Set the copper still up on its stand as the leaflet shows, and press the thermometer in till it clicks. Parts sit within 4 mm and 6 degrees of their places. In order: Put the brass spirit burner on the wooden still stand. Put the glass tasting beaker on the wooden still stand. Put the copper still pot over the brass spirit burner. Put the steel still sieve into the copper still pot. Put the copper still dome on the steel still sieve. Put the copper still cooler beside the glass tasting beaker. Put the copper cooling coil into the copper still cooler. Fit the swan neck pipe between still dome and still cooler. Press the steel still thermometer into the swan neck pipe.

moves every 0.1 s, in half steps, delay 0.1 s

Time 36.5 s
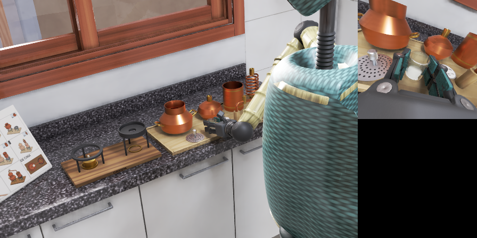C527 R515730689452526584587500550043e619640693

R481446486
R461446469
R446456454
R431472443
R424484436
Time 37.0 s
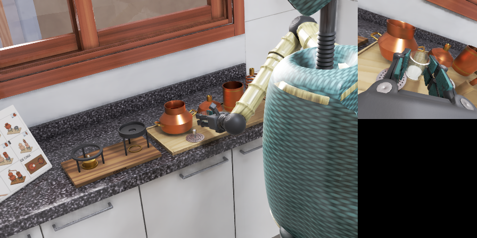C527 R504718679452526584587500550043e608635693

R421492435
R421498435e388512482
R421502435e389512478
R419506433
R417508435
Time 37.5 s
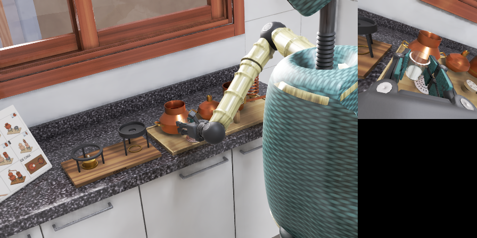C527 R482718661453526584587499549043e578639688

R416512440498498500500
R417512446
R416516448
R413518453
R414522458
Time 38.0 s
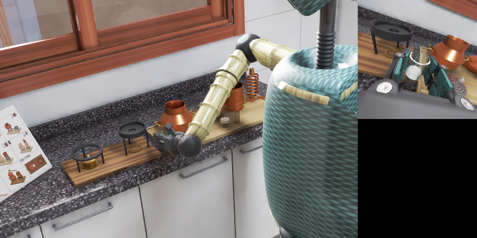C527 R459722647452526584587500550043e553647677

R420522469
R432522479
R454516487
R474510493e478506484
R490504500e491496494
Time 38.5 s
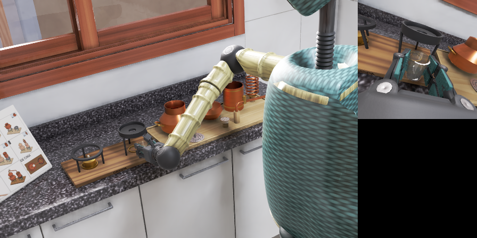C527 R442728641452526584587500550043e540652669

R496500501
hold
hold
R497500507
R493500518
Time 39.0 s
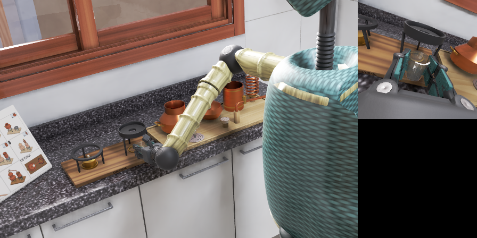C527 R442728642452526584587500550043e540652669

R486502529
R477502539
R474500544
R475500546500500500500
R477500546
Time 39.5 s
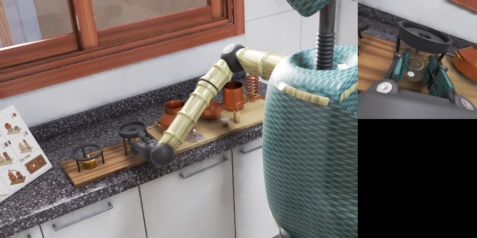C527 R436728652452526584587500550043e542651670

R476498544
R482498530
R489500517
R495504507
R498508502
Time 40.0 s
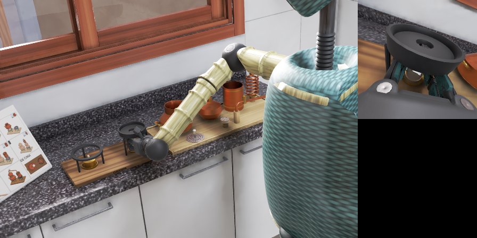C527 R432729660452526584587500550043e543651671

R500510500
R500508498
hold
R499500496
hold
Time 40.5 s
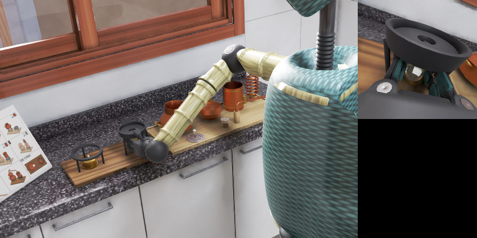C527 R431730660452526584587500550043e542652671

hold
R500500500500500500510
R500500500500500500508
hold
hold
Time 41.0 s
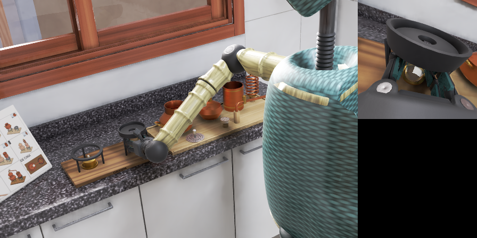C527 R431730660452526584587500550051e542652671

hold
hold
R508498488
R515494474
R524492458
R531490445
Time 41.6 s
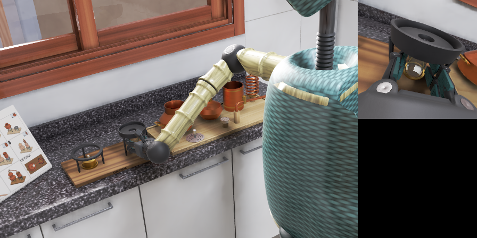C527 R435729655452526583587500550051e542652671

R538490435
R537488433
R533484440
R529478451500500498500
R521470481497498496500e507472507
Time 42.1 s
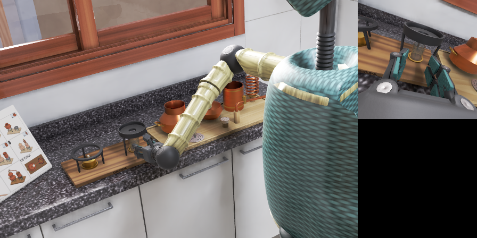C527 R444725638451527583586500551051e541651670

R515462513494496493540
R519454543490492490540
R527448562483490487540
R532442577480488484540
R535440583480486482518
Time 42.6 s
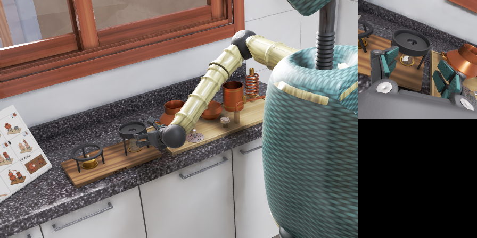C527 R451713650449542575582497557105e559636680

R537440582480484482500
R537440582480484482500
R540442586480486484500
R540444586478486484500
R538448586478486482500
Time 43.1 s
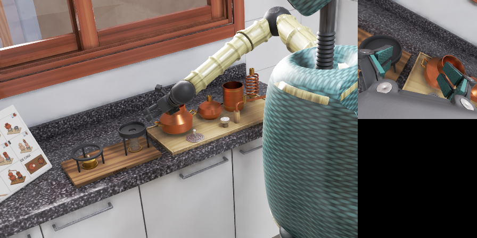C527 R461697673448563558572496569110e593620689

R539454588480486482500
R540468586480486484500
R539482582482486483500
R534504575485488485500
R527528560485490487500
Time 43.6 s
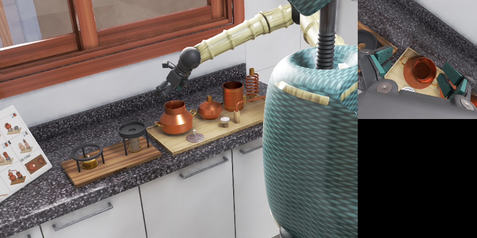C527 R472690696453579539562498579110e614614690

R519552541487492488500e511526506
R511562524492494491500
R506552511
R502534502498500498500
R500514498
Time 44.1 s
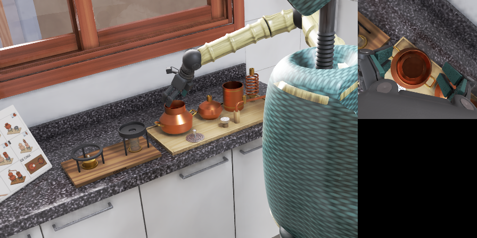C527 R475704703457585531558500581110e614620691

R497504496
R497500496
hold
hold
hold
R500508498
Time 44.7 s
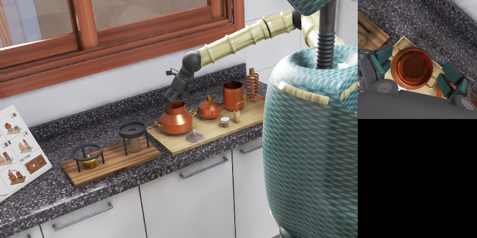C527 R474704703457585531558500581110e614620691

R499518496
R499528496
R500534498
R500530500
R502522502
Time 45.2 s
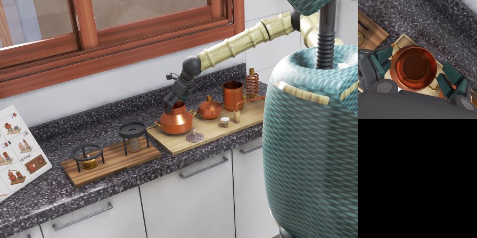C527 R474711702457585531558500581110e612623692

R502512500
hold
hold
R500498498500498500473
hold
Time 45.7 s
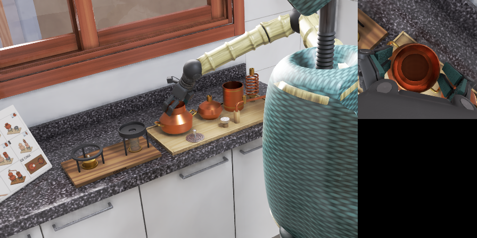C527 R475713702456585530558500582109e612623692

R500498498
hold
R500498500
R500488500
R500476500
R500464498
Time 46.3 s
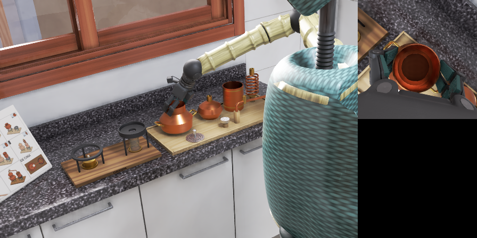C527 R475712703457585530557500582093e613623692

R499466496
R499474496
R499486496
hold
R500496498
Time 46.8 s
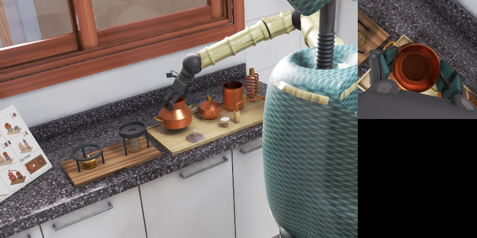C527 R474707702456585530557500582093e614621691

R502496500
hold
R501494496
R499494494
hold
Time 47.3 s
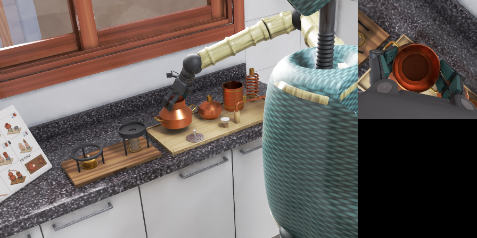C527 R475707702456585530557500582093e614620691

hold
hold
R502482498
R499468496
R490446490e497484496
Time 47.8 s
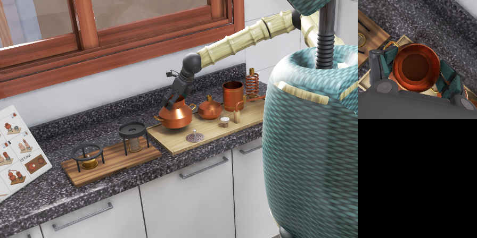C527 R474704702456585530557500582093e614619691

R480428482e493478495
R466420472
R452422463
R437430450
R427442442
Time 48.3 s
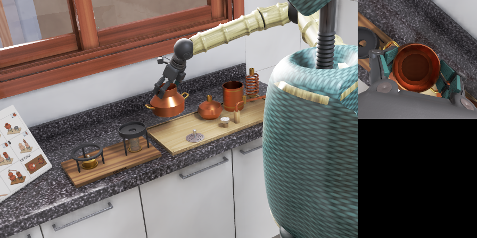C527 R464685694457585530557500582093e605611689

R420454439
R418460437
R417468433e409482476
R417474433e411488473
R415478432500500502500e408490470
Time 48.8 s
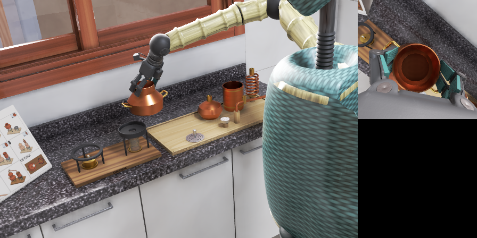C527 R441677677457585531558500582093e581604682

R413480432
R415486432
R415490432
R415492434
R417494435
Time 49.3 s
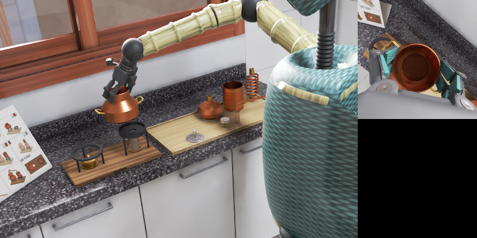C527 R417674659457585531558500582093e556603671

R417500433
R417506433
R420514437
R424524440500502500500
R437534450
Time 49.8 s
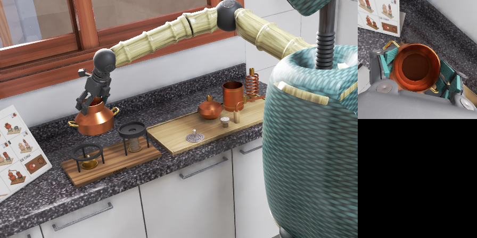C527 R394678642457585531558500581093e532607656

R451544461
R473546477
R487546488
R498540498
R502536498e497526505
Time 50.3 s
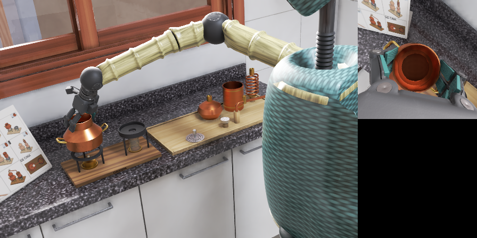C527 R385691636457585531559500581093e523614650

R504528497
R502520500
R502510500
R504504501
hold
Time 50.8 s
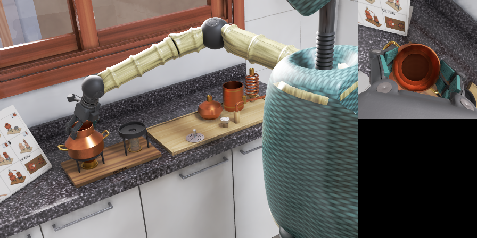C527 R386697636457585531558500581093e522618651

hold
hold
R502492498
R503488495
hold
hold
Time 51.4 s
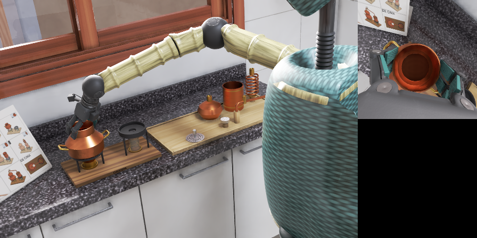C527 R386696635457585531558500581093e523618651

R502500500
R502504500
R499502496
hold
hold
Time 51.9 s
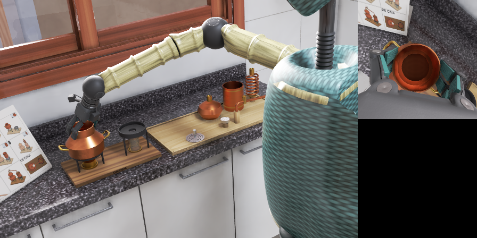C527 R386697635457585531558500581093e522618650

hold
R502496500
R502500500500500500513
hold
hold
R502500502
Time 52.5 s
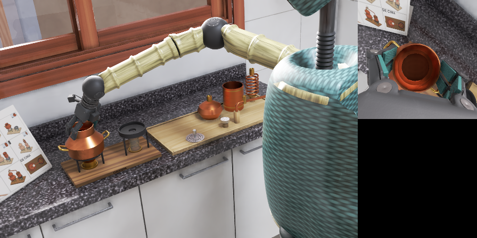C527 R386697635457585531558500581107e522618651

hold
R500500500
hold
hold
hold
R500486500
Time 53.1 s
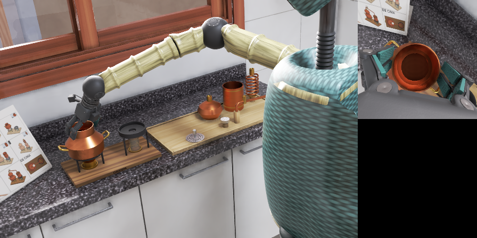C527 R386697635457585531559500581106e522618651

R500472500
R502450500
R504436499
R522440508
R546458517
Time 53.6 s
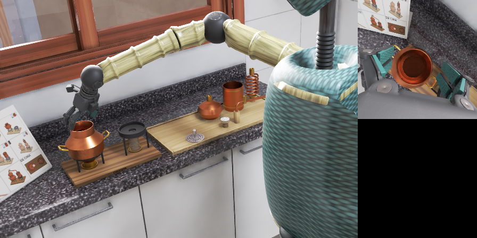C527 R388684636457585531558500581106e526611652

R572476530
R591494536500500498460
R598506541500500498460
R598516541500502498460
R600522541498502498460
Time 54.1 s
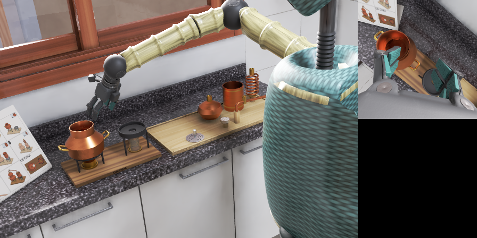C527 R412683646457585532559500581066e546605666

R600524539498502498472
R603528542
R600530541e587510545
R598532539e588514543
R596534539e587512537
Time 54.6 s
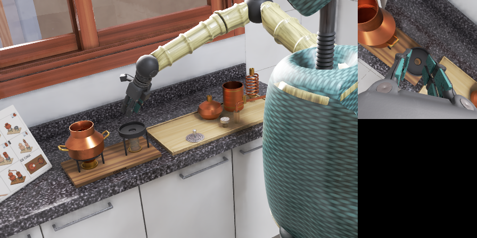C527 R439690656457585531560500580038e571606679

R596532539500502498500e588512533
R597534537e588516529
R596536538e589520527
R594538538500502498500e589522525
R596542538e590524520
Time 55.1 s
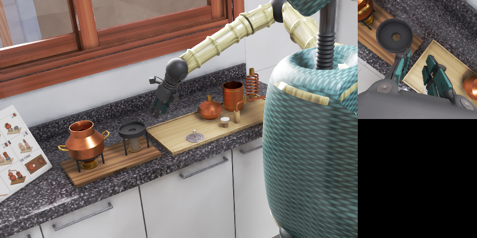C527 R466700667458585531560500580038e596610688

R593546536e589526516
R589550535500500498500e584532513
R583552534e580534510
R571558528500502498500e565536507
R555558521
